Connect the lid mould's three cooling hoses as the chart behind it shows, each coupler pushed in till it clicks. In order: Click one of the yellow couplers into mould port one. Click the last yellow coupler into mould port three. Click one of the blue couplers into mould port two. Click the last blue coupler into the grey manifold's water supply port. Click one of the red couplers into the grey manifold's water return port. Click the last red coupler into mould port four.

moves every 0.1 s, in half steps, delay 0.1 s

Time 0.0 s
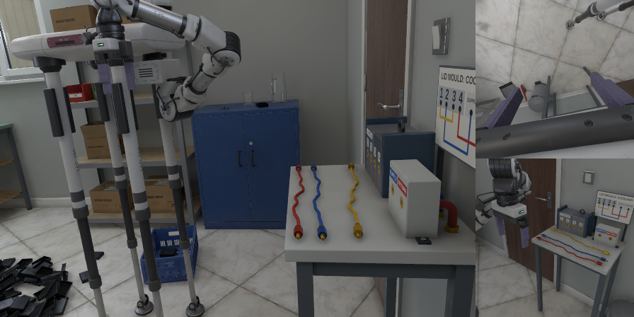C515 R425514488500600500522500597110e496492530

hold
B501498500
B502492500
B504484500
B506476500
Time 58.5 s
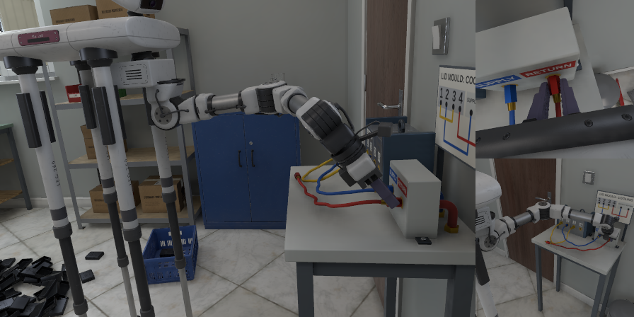C515 R579579421561579489482500402018e529530517

R533500500
R533500500
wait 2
R537500501
R539500501
hold
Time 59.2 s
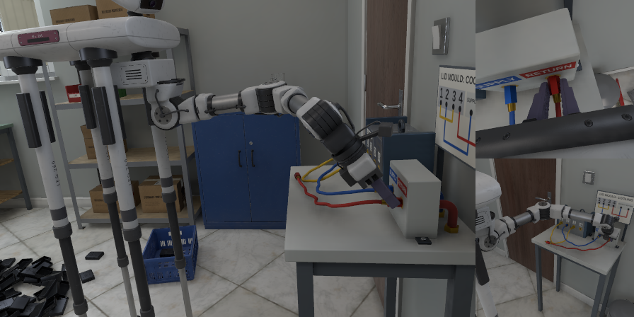C515 R579579421561579489482500402018e529530516

hold
R543498500
R545498501
R545498501
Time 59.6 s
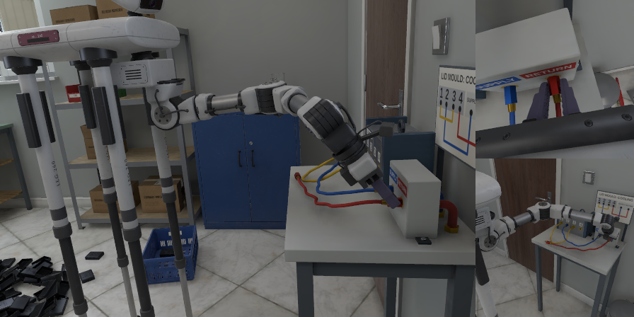C515 R579579421560580489481501402019e529530516

R543498500497498489500
hold
hold
R522498501
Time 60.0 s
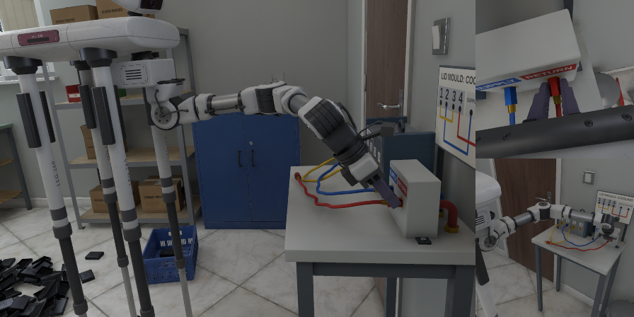C515 R580579421560579489482501402018e529530516

R506498499496500491510
R502498500
hold
hold
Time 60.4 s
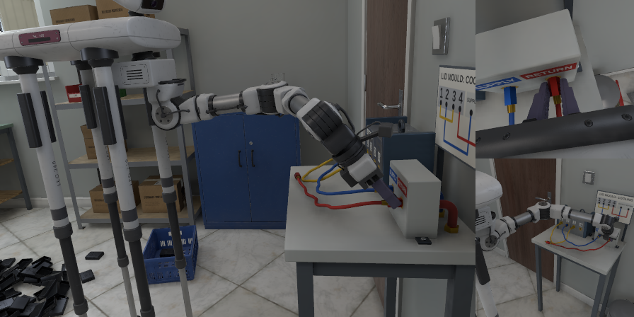C515 R580579421562578488482500402025e529530517

R498500500
R489502502
R479502503
R474504504
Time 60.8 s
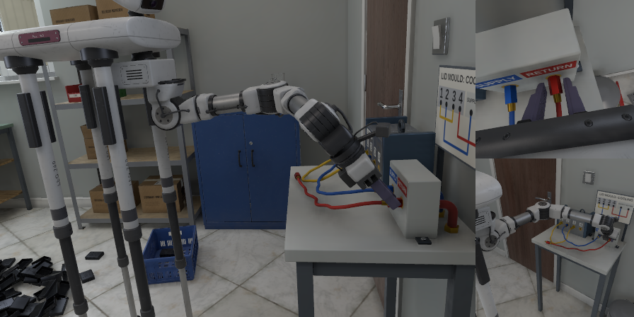C515 R579579421563577488482500402028e530530518

R474504506e501488504
R480504505e501490504
R487500503
R494502501
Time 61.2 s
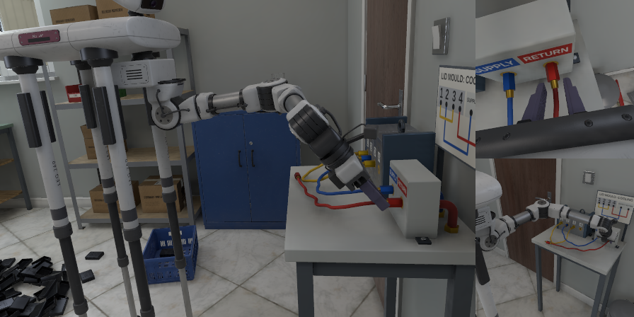C515 R574580422563576488482500402028e530528519

hold
R500500500500500500472
R500500500
hold
hold
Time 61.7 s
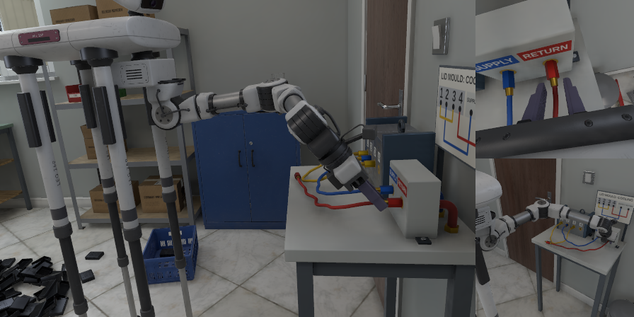C515 R573580422563576488482500402028e530528519

hold
hold
hold
hold
R511500498
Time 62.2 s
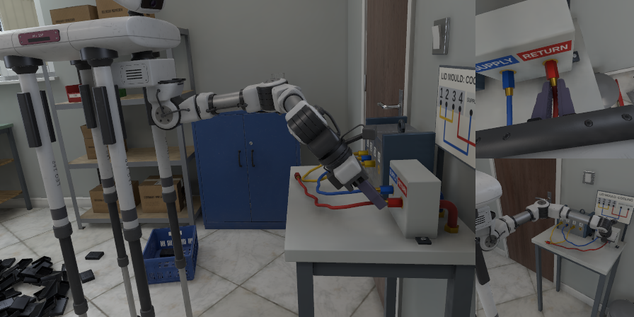C515 R573580422563576488482500402010e530528519

R521500497
R532500494
R541500493
R541500493
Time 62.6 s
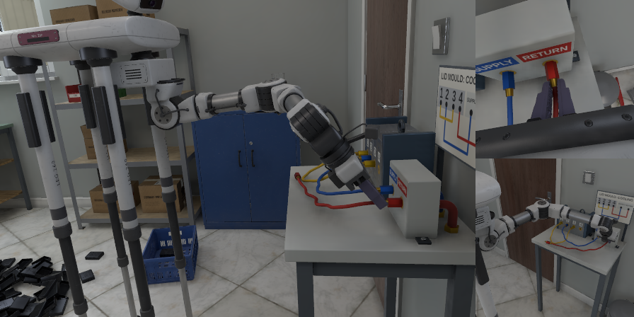C515 R574580422561578489482500402011e529528518

R538502495498500493500
hold
hold
R540502495
R544502496
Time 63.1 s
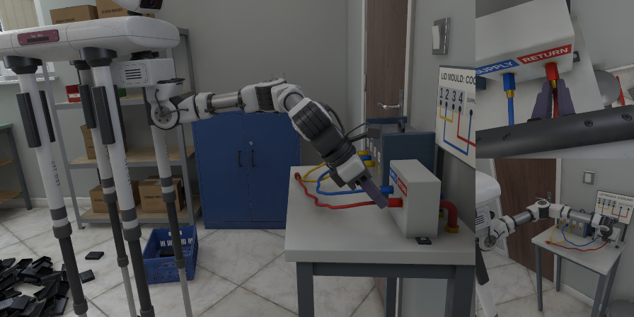C515 R574579422561579490482501402010e529528517

R546502497
hold
hold
R529504499
R514504501
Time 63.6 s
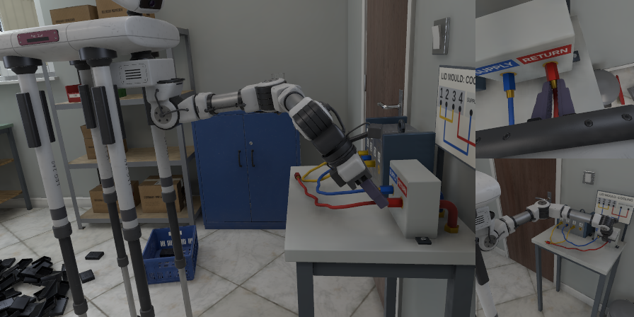C515 R574579422560579490482501402010e529528517

R506504501
R500504502
R499504504
hold
